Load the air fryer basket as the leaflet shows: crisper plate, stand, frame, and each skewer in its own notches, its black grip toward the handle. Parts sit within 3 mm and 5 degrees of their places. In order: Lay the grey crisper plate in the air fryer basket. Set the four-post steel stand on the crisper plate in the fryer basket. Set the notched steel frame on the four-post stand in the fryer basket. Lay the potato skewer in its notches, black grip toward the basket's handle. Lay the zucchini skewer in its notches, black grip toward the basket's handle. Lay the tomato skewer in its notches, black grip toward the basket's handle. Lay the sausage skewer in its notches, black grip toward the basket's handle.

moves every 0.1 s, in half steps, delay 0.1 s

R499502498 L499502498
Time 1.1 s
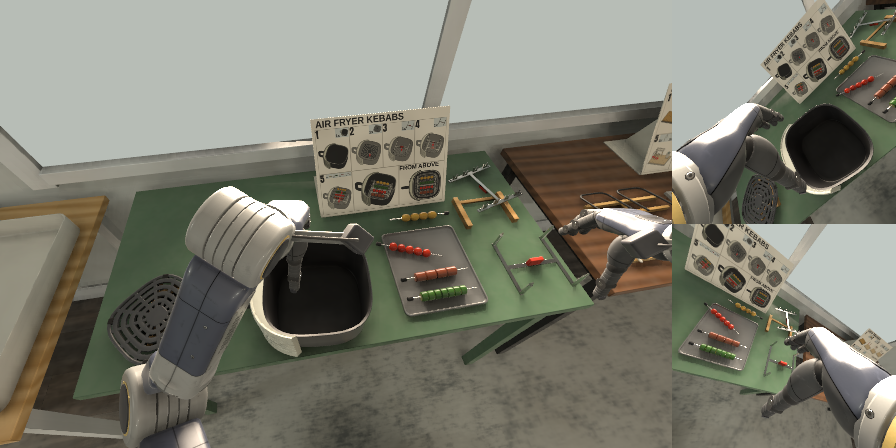C553 R602609310500600500504500600096t515488623i521606624m504606625r487607622l472604602e633622253 L485607311500600500496500400096t515512623i521394624m504394625r487393622l472396602e443617260

R499498498 L499498498
R499488498e499482503 L501488497e503482501
R500476496e499470503 L501476497e501470502
R500466496e499460503 L500466496e501460502
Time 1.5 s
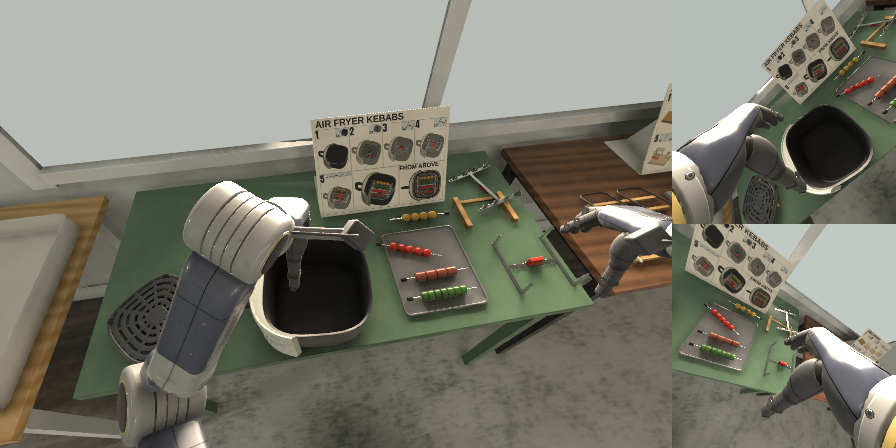C553 R602606310500600500504500600096t515488623i521606624m504606625r487607622l472604602e633619253 L485604311500600500496500400096t515512623i521394624m504394625r487393622l472396602e443614260

R501458497e499452503 L499458496e503452503
R499448498e498442505 L499448498e504444505
R499458498e497450503 L499458498e503452503
R499462498e499454503 L501462497e503454501
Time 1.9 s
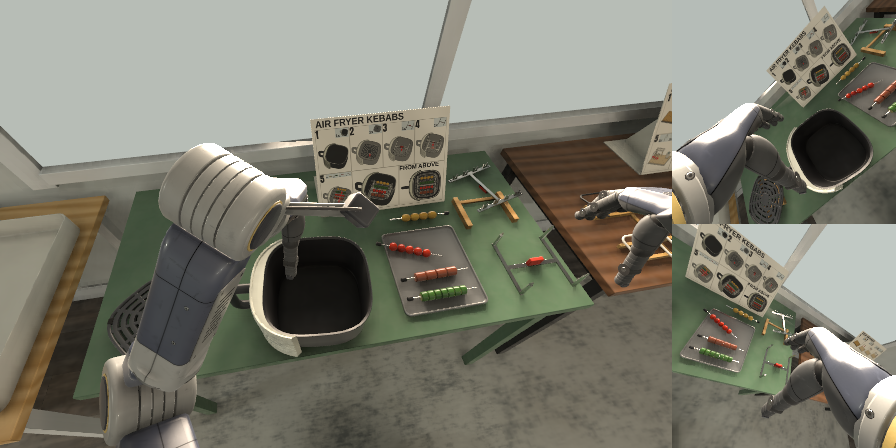C553 R602594310500600500504500600096t515488623i521606624m504606625r487607622l472604602e633609253 L485592311500600500496500400096t515512623i521394624m504394625r487393622l472396602e443604260

R499462498e499454503 L501462497e501454502
R501464497e499456503 L499462496e503456501
R500464496e499456503 L499464496e503456501
R499464496e499456503 L501464497e503458501
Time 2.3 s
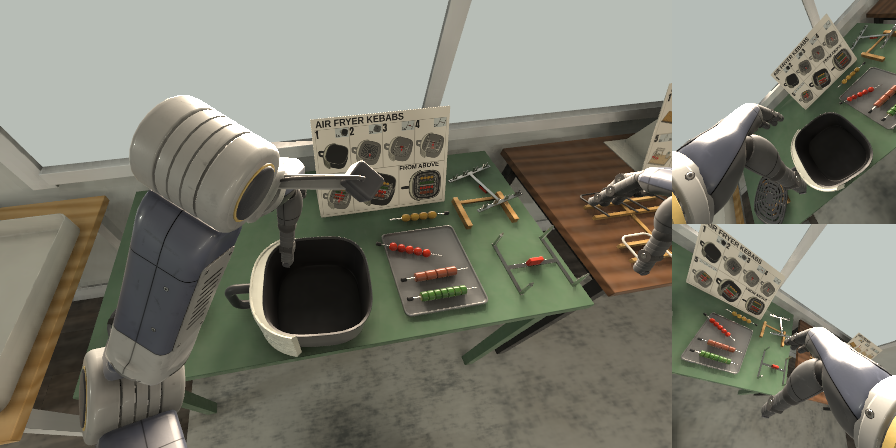C553 R602587310500600500504500600096t515488623i521606624m504606625r487607622l472604602e633600253 L485584311500600500496500400096t515512623i521394624m504394625r487393622l472396602e443595260

R499462498e499456503 L499464498e503456501
R501462497e499454503 L499462498e503456501
R501460497e497454503 L499460498e503452501
R499460496e497452503 L500458496e501452502
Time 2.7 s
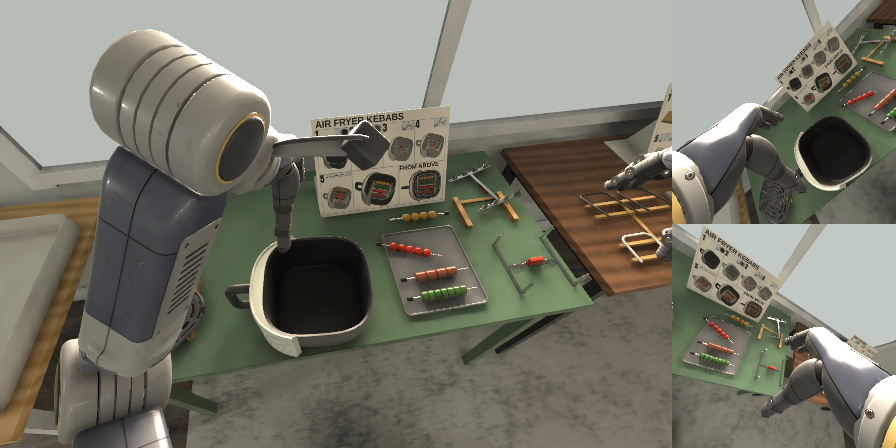C553 R602578310500600500504500600096t515488623i521606624m504606625r487607622l472604602e633591253 L485576311500600500496500400096t515512623i521394624m504394625r487393622l472396602e443586260

R499460496e499452503 L500460496e501454502
R501462497e499454503 L499462498e503456501
R501462497e499454503 L499462498e503454501
R499466498e498458501 L501466497e501458502
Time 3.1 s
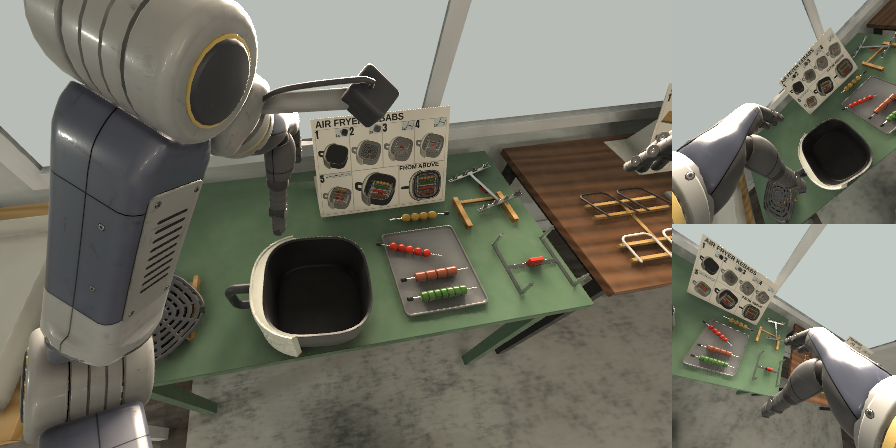C553 R602569310500600500504500600096t515488623i521606624m504606625r487607622l472604602e633582253 L485566311500600500496500400096t515512623i521394624m504394625r487393622l472396602e443577260

R499476498e500466500 L500476496e500468500
R500488496e500480500 L499488496e500480500
L499498498
R499500498
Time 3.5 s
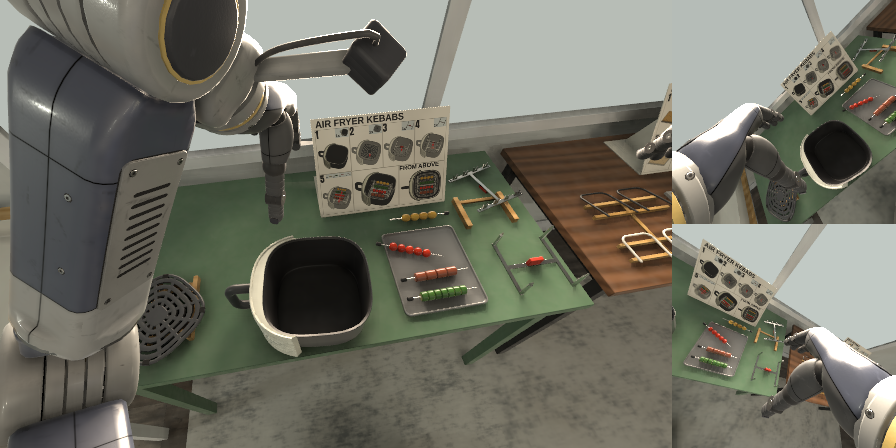C553 R602565310500600500504500600096t515488623i521606624m504606625r487607622l472604602e633578253 L485563311500600500496500400096t515512623i521394624m504394625r487393622l472396602e443574260

hold
hold
hold
B503501502
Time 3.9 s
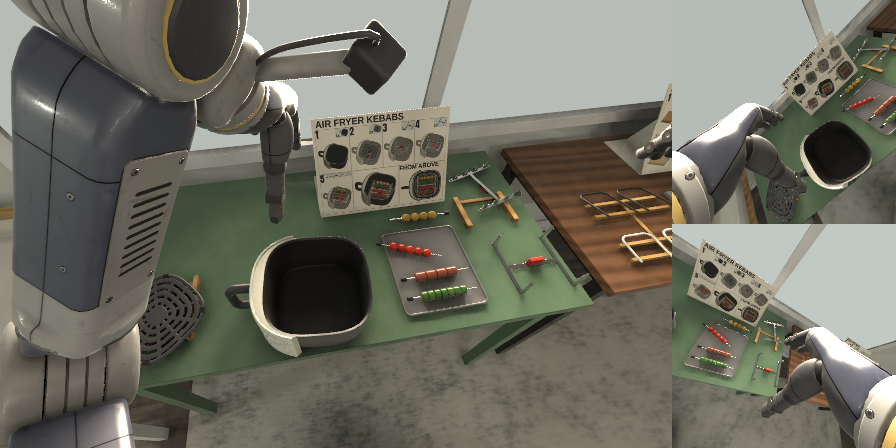C553 R602565310500600500504500600096t515488623i521606624m504606625r487607622l472604602e633578253 L485563311500600500496500400096t515512623i521394624m504394625r487393622l472396602e443574260

B511503510
B522507520
B533510528
B540512533
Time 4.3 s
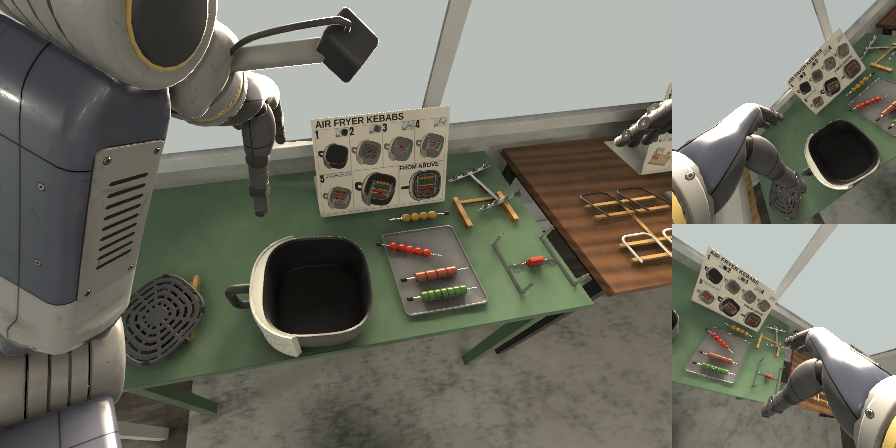C553 R593564321500600500498500600096t515488623i521606624m504606625r487607622l472604602e626578267 L477562316500600500502500400096t515512623i521394624m504394625r487393622l472396602e436573264

L492508507 B543513536
B541513536
B536512532
B528509525
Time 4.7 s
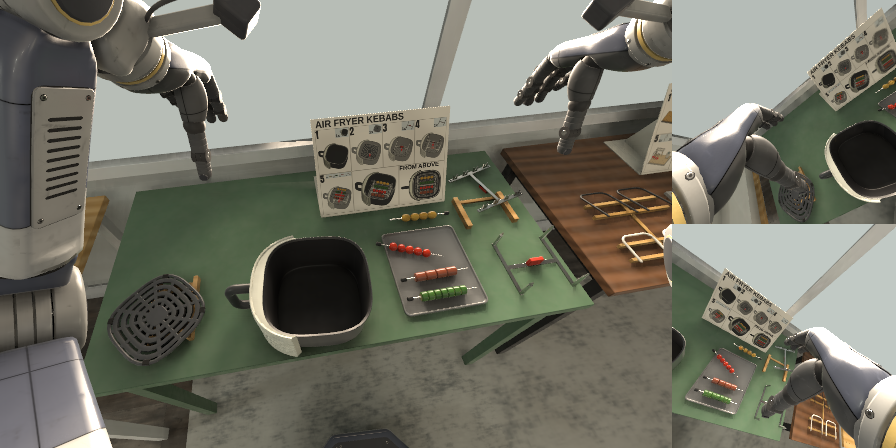C553 R568566349500600499487501599096t515488623i521606624m504606625r487607622l472604602e611578295 L453563330500600499513499401096t515512623i521394624m504394625r487393622l472396602e422574271

B518506515
hold
hold
hold
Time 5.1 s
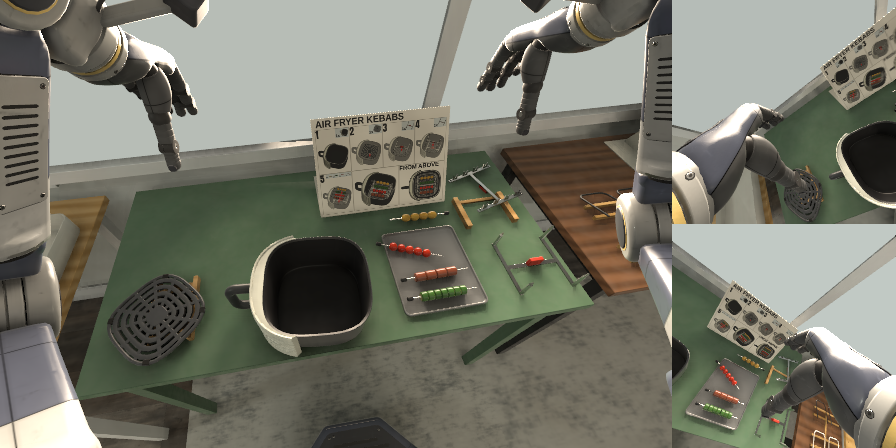C553 R564565351500600500485500599096t515488623i521606624m504606625r487607622l472604602e606578301 L449563330500600500515500401096t515512623i521394624m504394625r487393622l472396602e418574272

hold
hold
hold
hold
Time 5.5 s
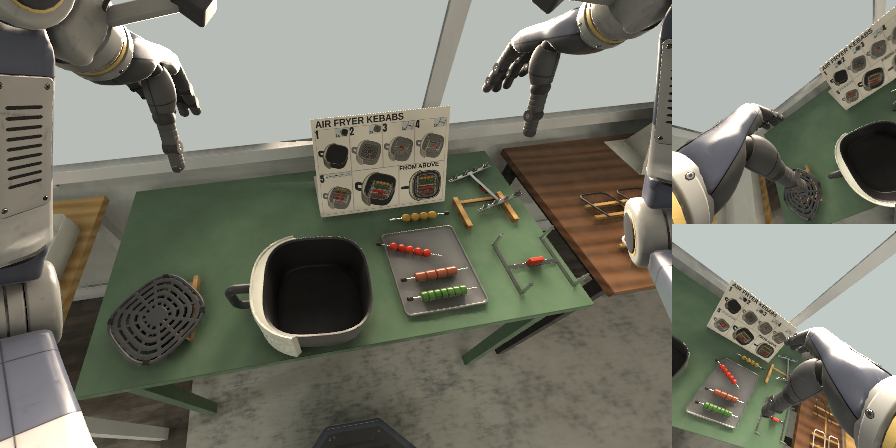C553 R565565351500600500485500599096t515488623i521606624m504606625r487607622l472604602e606578301 L450563331500600500515500401096t515512623i521394624m504394625r487393622l472396602e418574272

hold
hold
hold
L488516492497490497500t500495501i500504501m500505500r500505500l500503502e490496491
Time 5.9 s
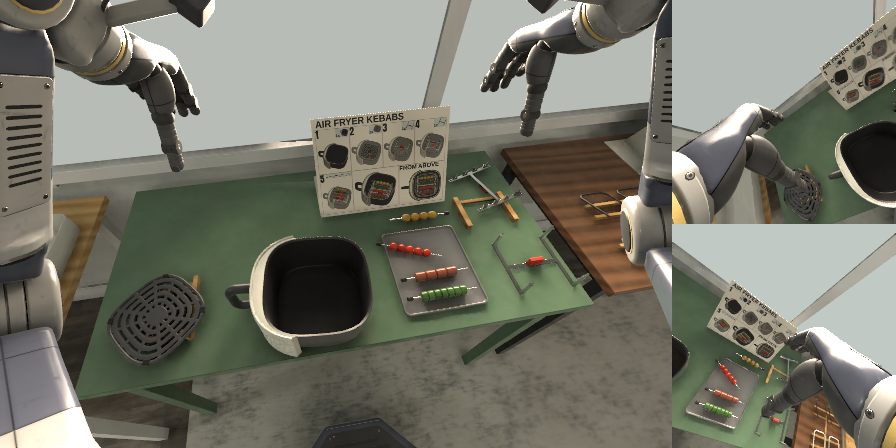C553 R565565351500600500485500599096t515488623i521606624m504606625r487607622l472604602e606578301 L450563330500600500515500401096t515512623i521394624m504394625r487393622l472396602e418574272

L472538487493478494500t500489501i500512501m500512500r500512500l500509505e478504476
R497502499 L451562478487464488500t500488501i500513501m500512500r500512500e468512461
L435580469483450483500t500487500i500511500m500512500r500512500l501509504e460518445
L427588463483444483500t500488500i500511500m500512500r500512500l501510503e455516431
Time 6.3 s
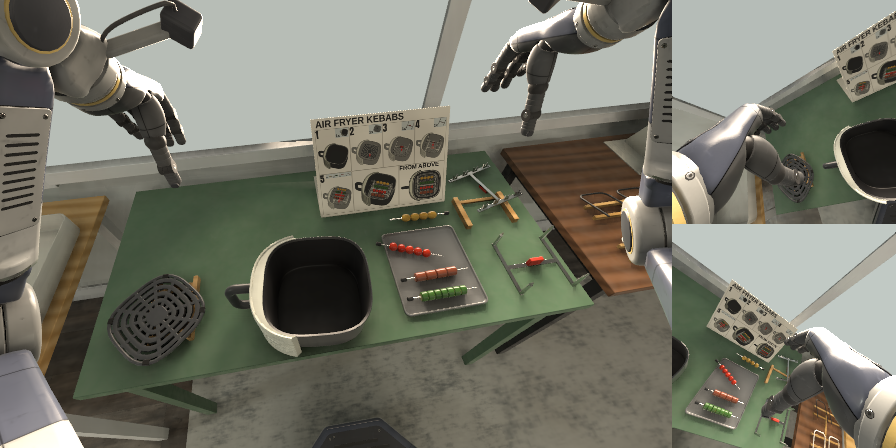C553 R565565351500600500485500599096t515488623i521606624m504606625r487607622l472604602e606578301 L440575326510599492541488409075t515498624i521409626m504408625r488407622l472405607e411577263

L426590462483444483500t500488500i500511500m500512500r500512500l500511502e455502425
L426590462481442484500t500488500i500511500m500512500r500512500l500512501e455486421
L428590463481442484500t500499500i500500499m500501500r500505500l500505500e464478428
L428590463483444483500t500489498i500505499m500503499r500505500l500505500e470470432
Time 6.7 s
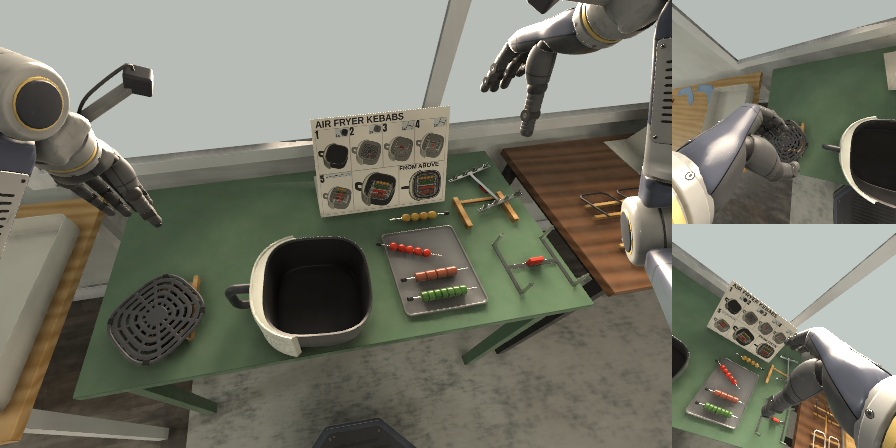C553 R565565351500600500485500599096t515488623i521606624m504606625r487607622l472604602e606578301 L423598317530594486575467443052t515486624i521420625m504420625r488421622l473419609e401577245

L427590463482444481500t500499500i500504500m500504500l500502500e476472436
L426590462486442480500t500497500r500503500l500503500e487500449
L427590459492444479500t500499500i500501500m500500501e497534452
L429592458499444479500t501480497i500509499m500504499e503554452
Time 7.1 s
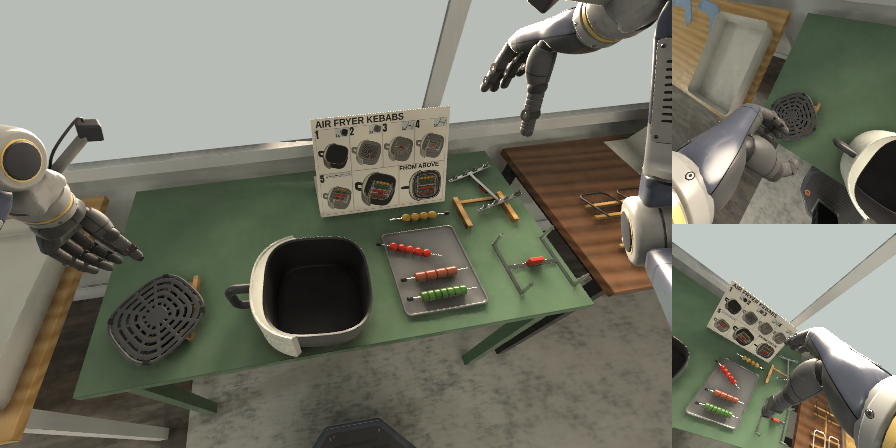C553 R565565351500600500485500599096t515488623i521606624m504606625r487607622l472604602e606578301 L406618310550586495585450482041t515480624i521425625m504424626r488425622l472423609e398578232

L429592458502444478500t500499500i500501500m500502500e509558450
L430592456504444477500t501492498i500506499m500505499e515558448
L430590456507444478500t499509501i500497500m500499500e519556452
L430590456509442478500m500499500e522556457
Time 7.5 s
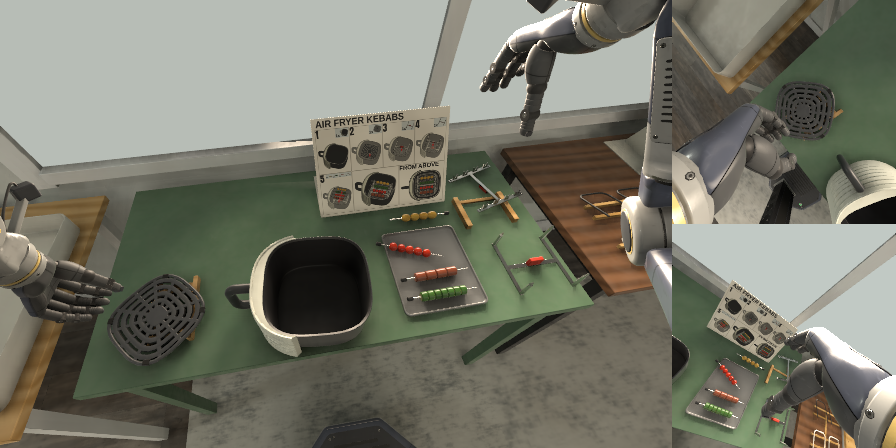C553 R565565351500600500485500599096t515488623i521606624m504606625r487607622l472604602e606578301 L390638302561575523574435516033t515476623i521428625m504427625r488425622l472423609e401592220

L433592457509442478500i500496501e529558468
L434592456509444478500
L437594457509446478500
L444594463508450482500
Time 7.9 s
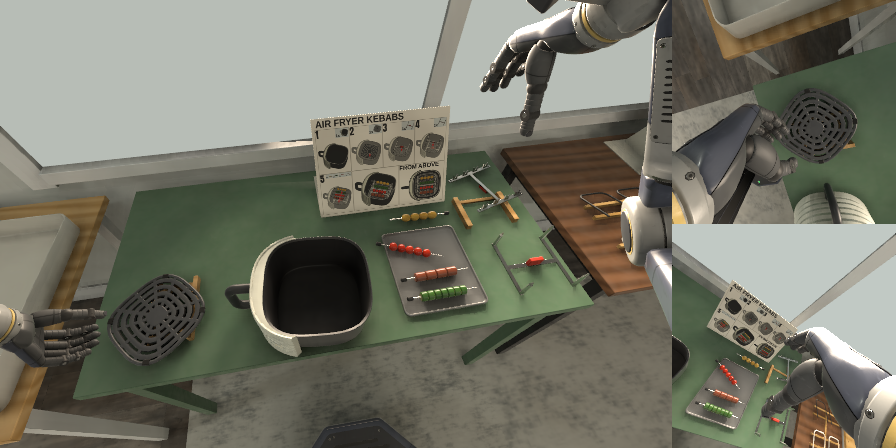C553 R565565351500600500485500599096t515488623i521606624m504606625r487607622l472604602e606578301 L375658294558562554549421538040t515480624i521426625m504426625r488425622l472423609e407604214

L455592470505458485500
L471574481503474490500
L488554492500488496500e505504513
L496532495500494500500e500498506
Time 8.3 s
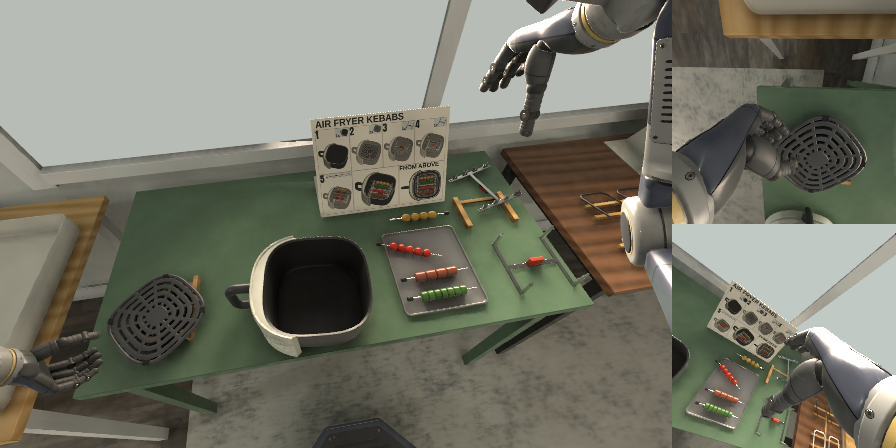C553 R565565351500600500485500599096t515488623i521606624m504606625r487607622l472604602e606578301 L369672291552557564536418544040t515480624i521426625m504426625r488425622l472423609e410609216

L501516497e499500503
hold
hold
hold
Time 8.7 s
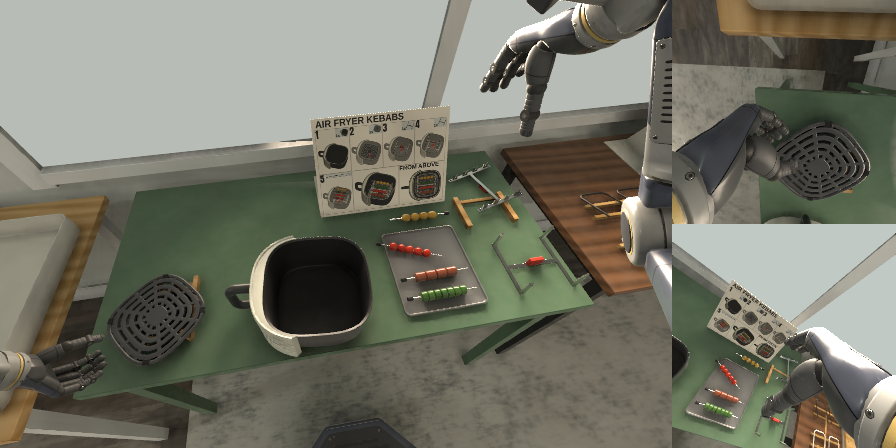C553 R565565351500600500485500599096t515488623i521606624m504606625r487607622l472604602e606578301 L369674291551557565536418544040t515480624i521426625m504426625r488425622l472423609e410609217

hold
hold
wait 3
L503512497
L506526498500498500500
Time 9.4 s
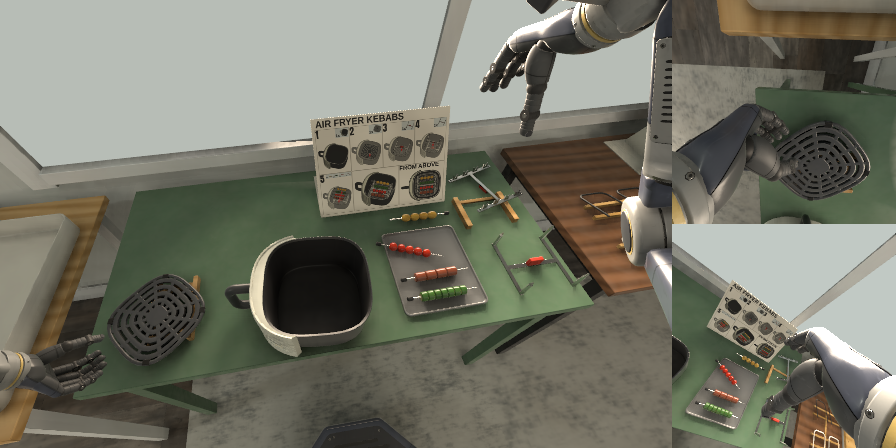C553 R565565351500600500485500599096t515488623i521606624m504606625r487607622l472604602e606578301 L369675291551557565536418544040t515480624i521426625m504426625r488425622l472423609e411609217

L509540501
L510548505500498500500
L518540513
L523522521498498501500
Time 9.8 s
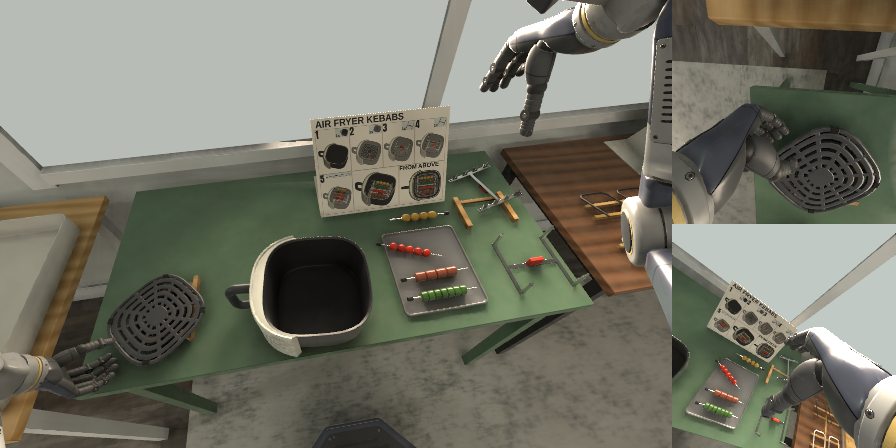C553 R565565351500600500485500599096t515488623i521606624m504606625r487607622l472604602e606578301 L373685293550557565535418545040t515480624i521426625m504426625r488425622l472423609e413612220

L518508521
L514502514
L509502507
L504502505
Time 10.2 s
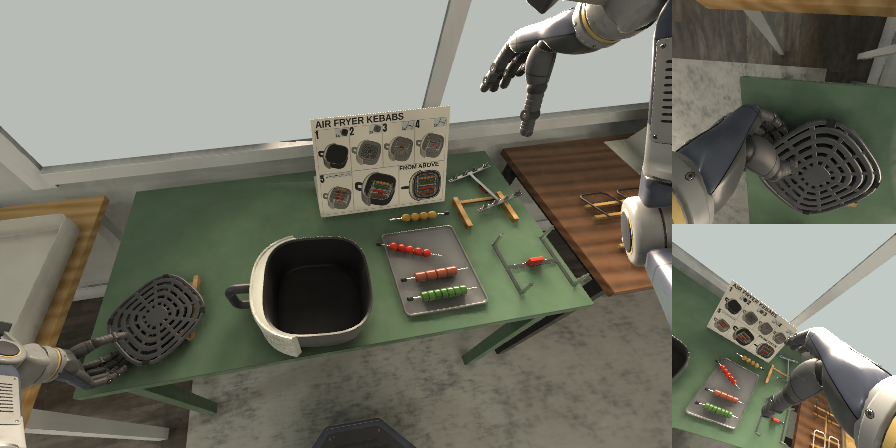C553 R565565351500600500485500599096t515488623i521606624m504606625r487607622l472604602e606578301 L375685296550558565535418546039t515480624i521426625m504426625r488425622l472423609e413613221

hold
Lm500498501
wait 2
Lt500496500i500505500m500505500r500505500l500504500
hold
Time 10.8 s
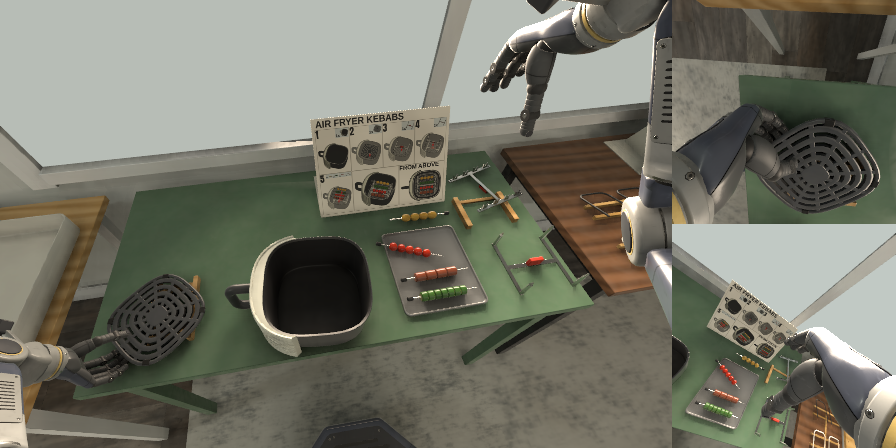C553 R565565351500600500485500599096t515488623i521606624m504606625r487607622l472604602e606578301 L375685296550558565535418546038t515480624i521427626m504427626r488426622l472424609e413613222

Li500505500m500506500r500505500l500504500
Lt500497501i500506500m500505500r500505500l500505500
Lt500497501m500506500r500500499
Lt500496500i500506500m500506500r500499500l500505500
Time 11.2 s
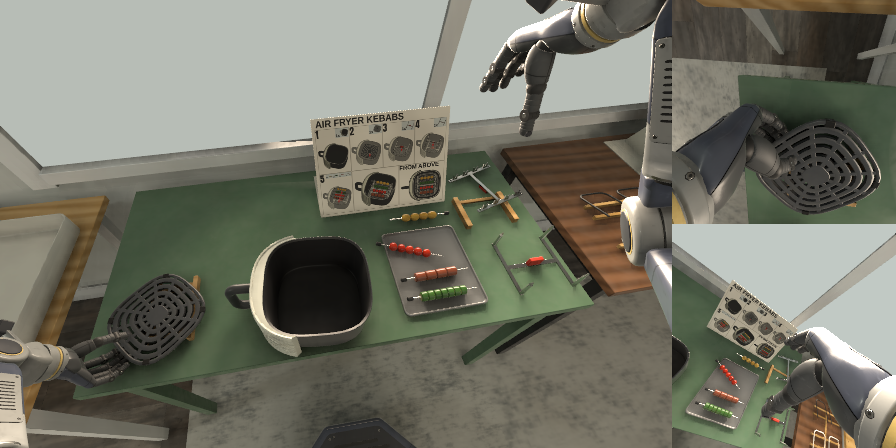C553 R565565351500600500485500599096t515488623i521606624m504606625r487607622l472604602e606578301 L375685296550557565535418546026t515475625i521434626m504434626r488431622l472430609e413613222

Lt500494500i500501500m500503500r500498500l500505500
Lt500494500m500500499l500506500
Lt500495500l500506500
Lt500494500l500506500
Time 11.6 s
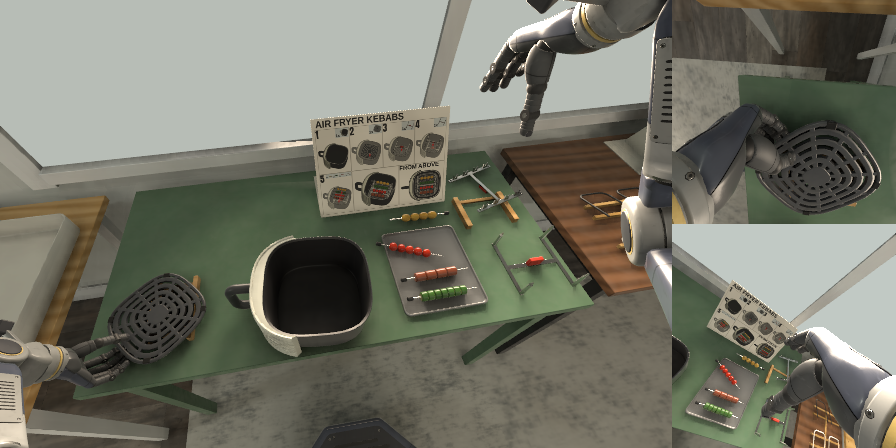C553 R565565351500600500485500599096t515488623i521606624m504606625r487607622l472604602e606578301 L375685296550557565535418546018t515468625i521435626m504435625r488429622l472438610e413613222

Lt500495500l500506500
Lt500495500l500506500
Lt500495500l501501500
Lt500495500
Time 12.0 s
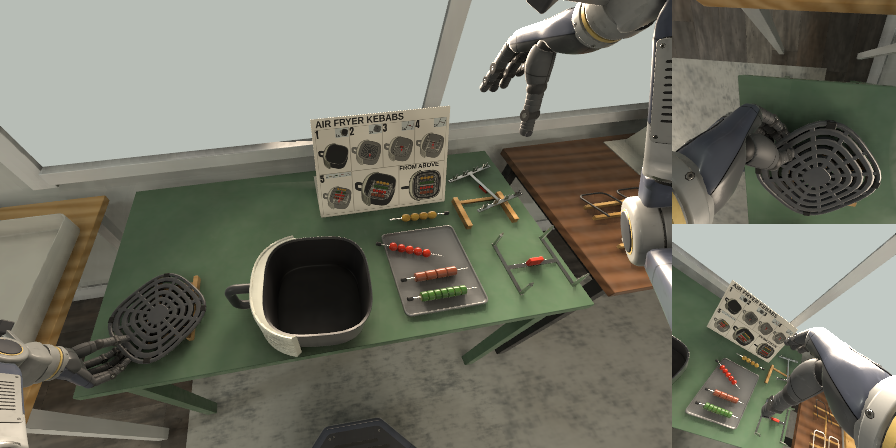C553 R565565351500600500485500599096t515488623i521606624m504606625r487607622l472604602e606578301 L375685296550557565535418546014t515463625i521434626m504435625r488429622l472443610e413613222

L502502499t501491496i500506498m500503499r500501500l501496499
Lt503476489i499515495m500508497r500503499l500498499
L501504497t505464479i499523491m500513495r500505499l500498500
Lt506463477i499524490m501514494r500505499l500501500
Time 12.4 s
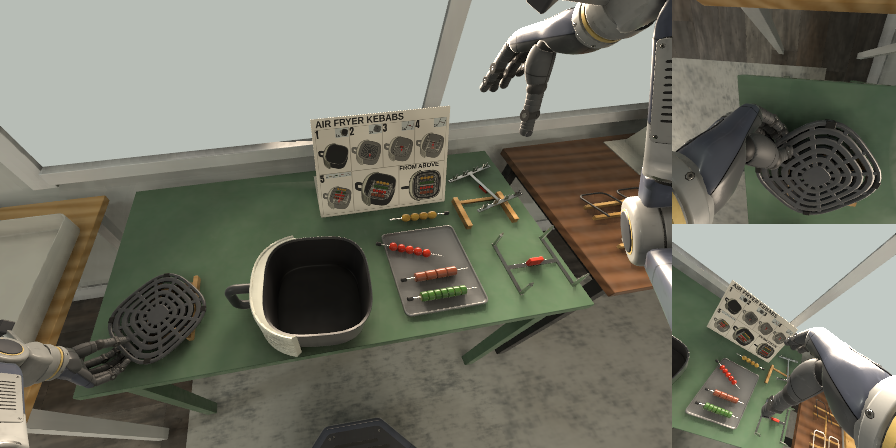C553 R565565351500600500485500599096t515488623i521606624m504606625r487607622l472604602e606578301 L375686296550557565535418545008t515458623i521436625m504435625r487431621l473440609e414613222

L501504497t506464478i499525490r500505499
Lt506465479m501514494
L501504497r501505499
hold
L502506499
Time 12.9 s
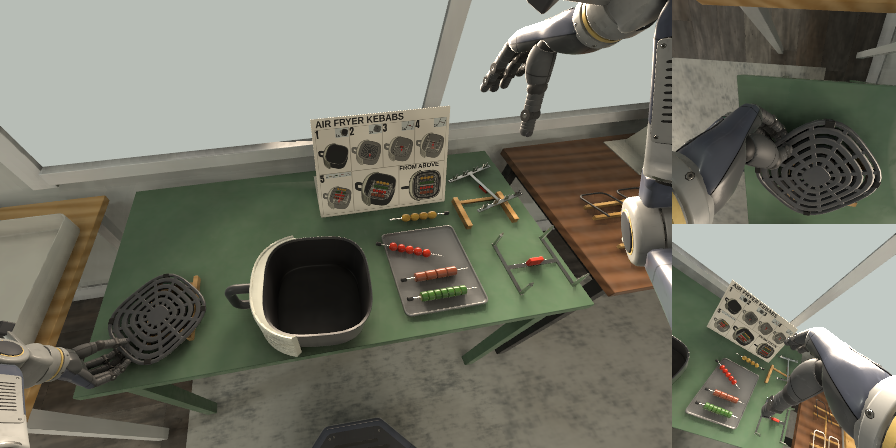C553 R565565351500600500485500599096t515488623i521606624m504606625r487607622l472604602e606578301 L375686296550557566535418545007t515458623i519436625m504436625r488433621l472440609e414613222

hold
hold
hold
hold
hold
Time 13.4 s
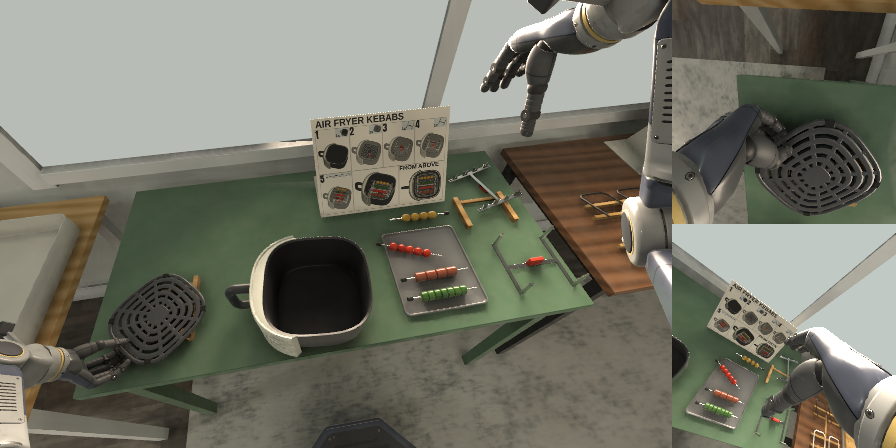C553 R565565351500600500485500599096t515488623i521606624m504606625r487607622l472604602e606578301 L375686296550557566535418545007t515458623i519436625m504436625r488433621l472440609e414613222

L502498499
L502488499
L503474501
L503460503e490486485
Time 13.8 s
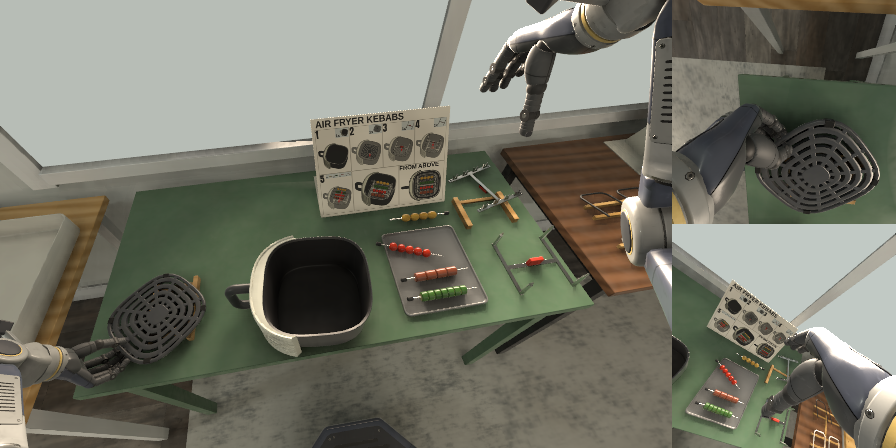C553 R565565351500600500485500599096t515488623i521606624m504606625r487607622l472604602e606578301 L375682297550557565535418545006t515458623i519436625m504437625r488434621l473441609e414613220

L507454506t506466479r500505499l499499500e488484485
L511450511t505465479l499501500
L512450515
L516450520
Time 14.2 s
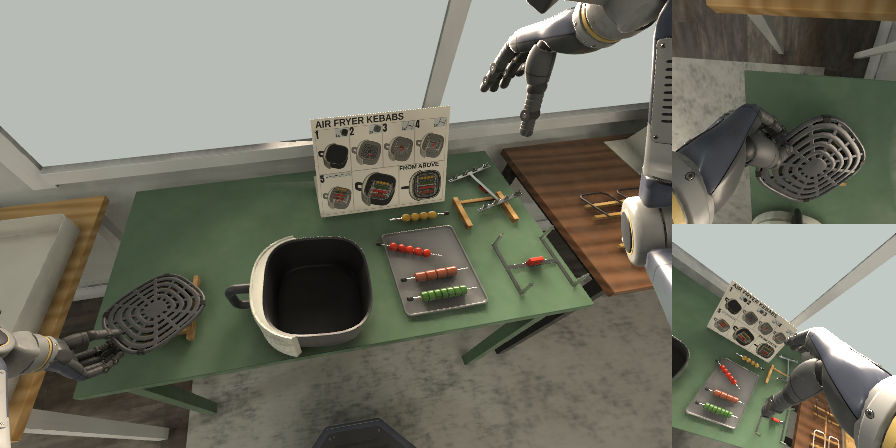C553 R565565351500600500485500599096t515488623i521606624m504606625r487607622l472604602e606578301 L377671300549558565535418546005t516457623i518437625m504438624r488438620l471442609e412611218

L518450521t504466480i502524490r500503500l501499500
L519448523
L519444523
L518440519t502464479i496519492m500510496r500504499l501501500e484478502
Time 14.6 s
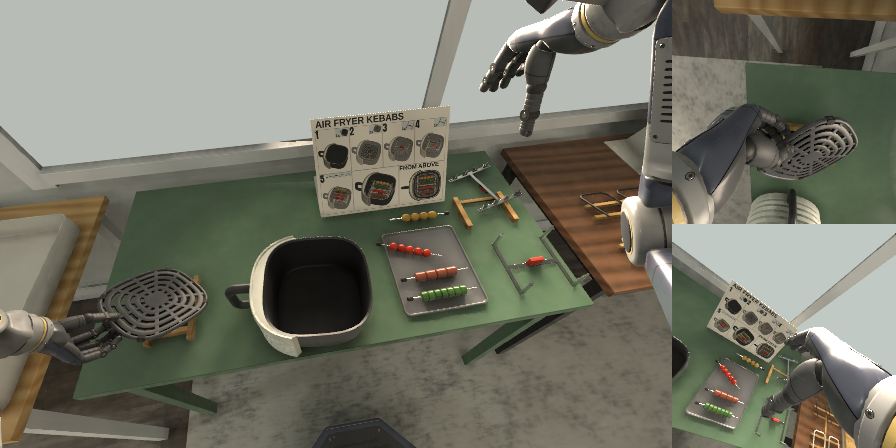C553 R565565351500600500485500599096t515488623i521606624m504606625r487607622l472604602e606578301 L381659305549558565535418546005t517459624i525440624m505439623r488438621l472440609e410609218

L514438514e481476501
L509440507e484478502
L507450506e489480504
L505464502t503463477m500508497r501504499e491484504
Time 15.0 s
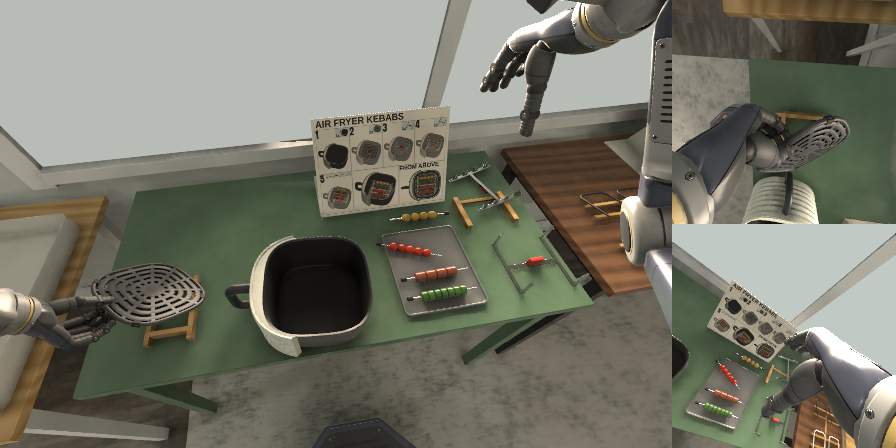C553 R565565351500600500485500599096t515488623i521606624m504606625r487607622l472604602e606578301 L383648307549558565535419546004t517459624i523440624m504440623r488440621l473441609e407604218

L504480500
L502492499
hold
hold
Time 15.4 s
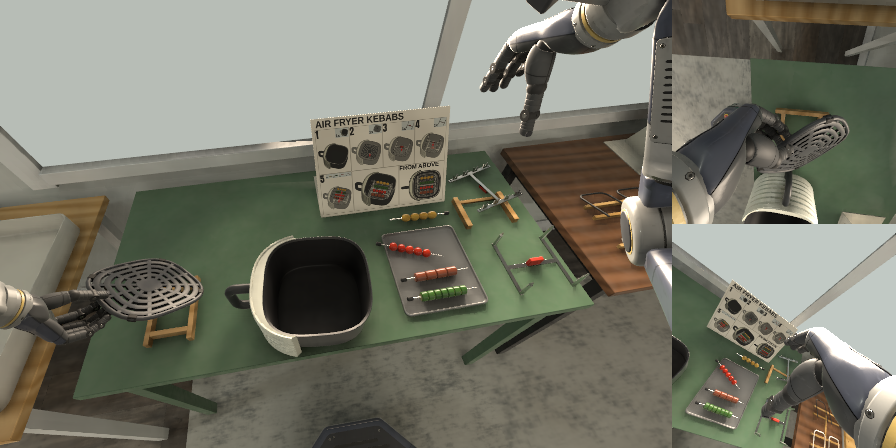C553 R565565351500600500485500599096t515488623i521606624m504606625r487607622l472604602e606578301 L383645307549558565535418546004t517459624i523440624m504440623r488441621l473442609e407603218

L502500499502500499500
hold
L503488497
L503468497
L503438497t502463478m501507498r500504498
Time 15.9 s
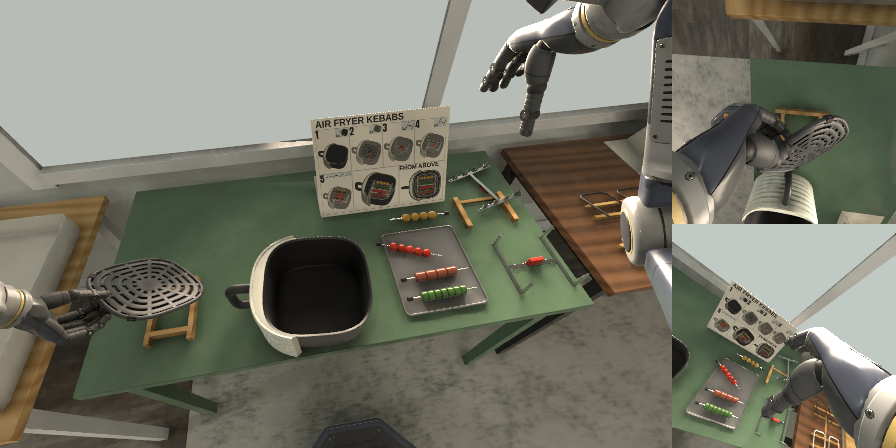C553 R565565351500600500485500599096t515488623i521606624m504606625r487607622l472604602e606578301 L383642307550558565535418546004t517459624i523440624m504440623r488441621l473442609e406603218

L504406499e477458507
L522394502502506499500e474452510
L553404510502514499500e480460514
L583432516501522502500e489476521
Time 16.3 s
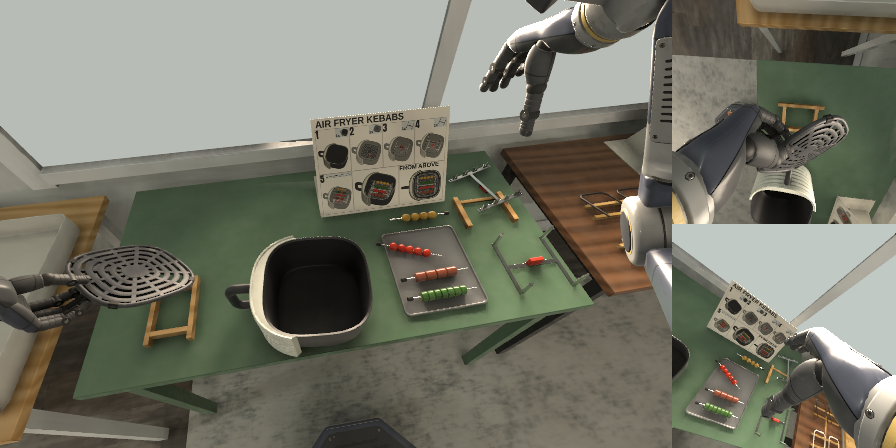C553 R565565351500600500485500599096t515488623i521606624m504606625r487607622l472604602e606578301 L387623308551557564536418544004t517459624i523440624m504440623r488441620l473442609e402595219

L604468521501528502500e496492525
L614490524501532502500e502502529
L619498526501534502500e496486529
L618500524501532504500e494478534
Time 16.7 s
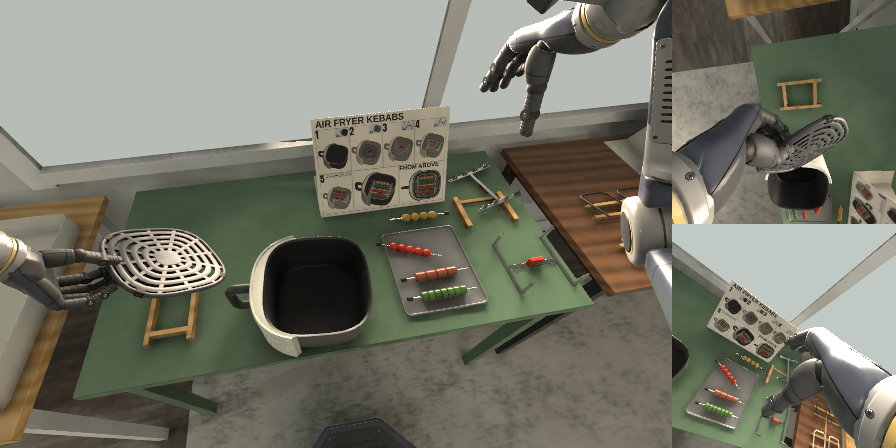C553 R565565351500600500485500599096t515488623i521606624m504606625r487607622l472604602e606578301 L410617312563559551547419536004t517459624i523440624m504440623r488441620l473442609e401593224

L617500522500532504500e499488548
L618500524501532502500e505492560
L618500524501532502500t501463478e510492567
L618498524501532502500e515490574
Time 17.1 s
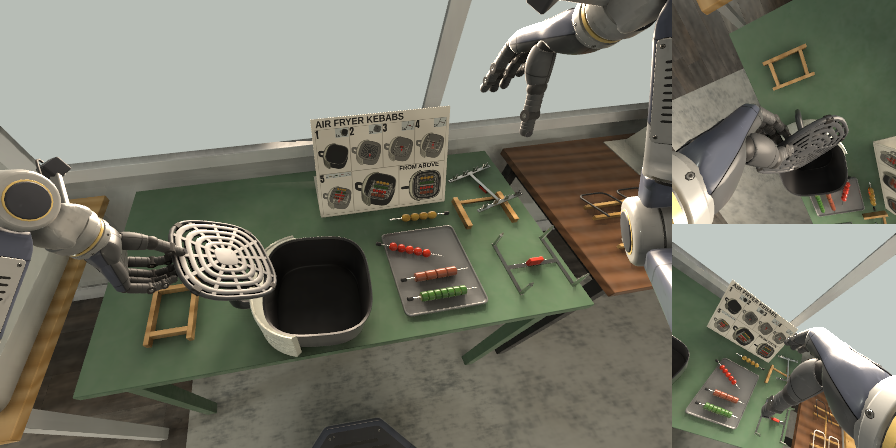C553 R565565351500600500485500599096t515488623i521606624m504606625r487607622l472604602e606578301 L437617317571561534557421523004t517459624i523440624m504440623r488441620l473442609e403592236

L618500524501532502500e519486580
L616500525501532502500e525484585
L611502523499530503500e532484584
L594506518501526502500e534486573
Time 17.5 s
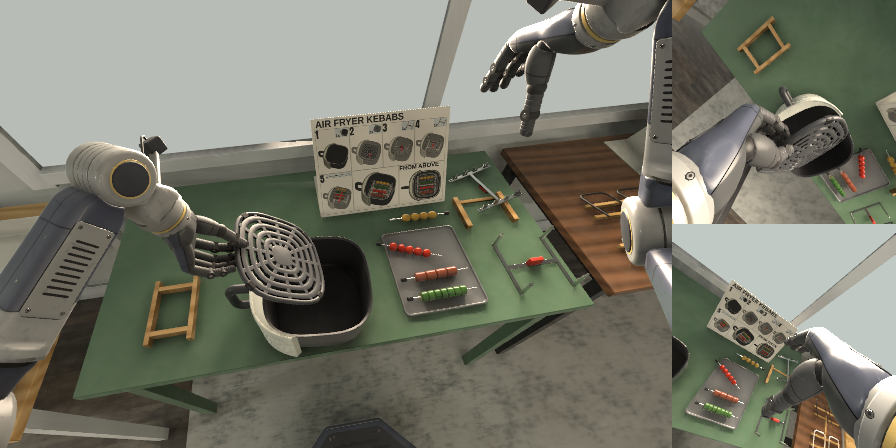C553 R565565351500600500485500599096t515488623i521606624m504606625r487607622l472604602e606578301 L463617322576564515563423508004t516459624i523440624m504440623r488441620l473442609e408589253

L567510513501518502500
L539512507500510500500
L518510502501506497500
L506508498
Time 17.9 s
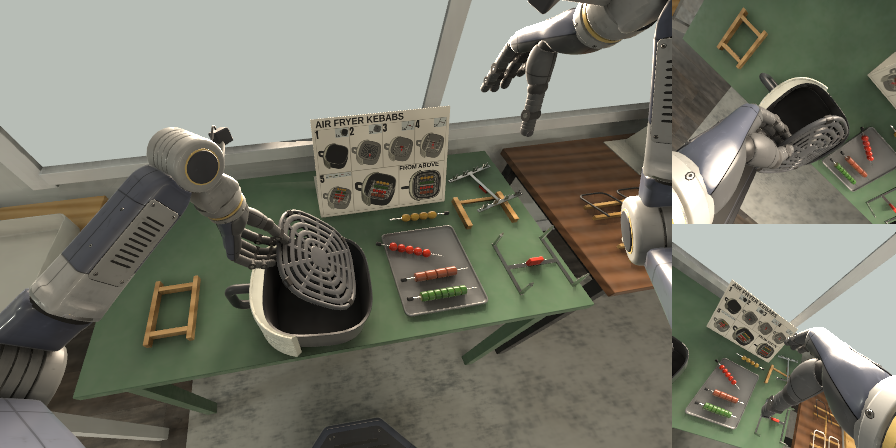C553 R565565351500600500485500599096t515488623i521606624m504606625r487607622l472604602e606578301 L476619324576565505565424501004t516459624i523440624m504440623r488441620l473442609e413589260

Lt500463477m500506498r501505498
hold
hold
hold
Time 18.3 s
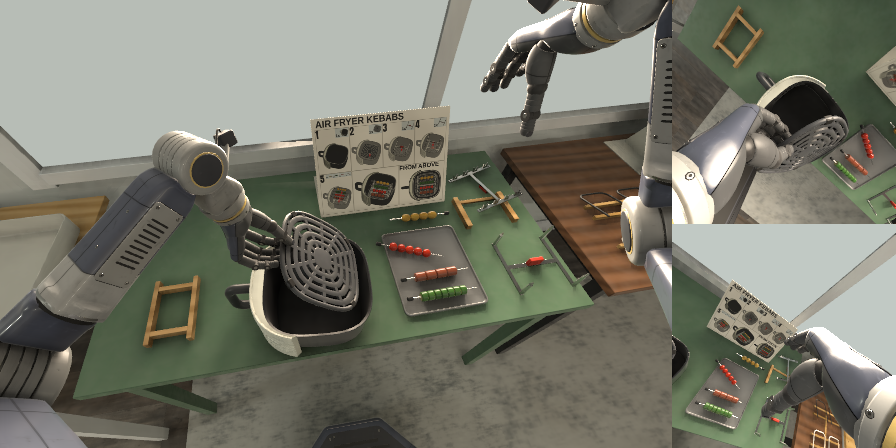C553 R565565351500600500485500599096t515488623i521606624m504606625r487607622l472604602e606578301 L477620324576564505564424500004t516459624i522440624m504440624r488441620l473441609e413590260

hold
hold
L499500496
hold
hold
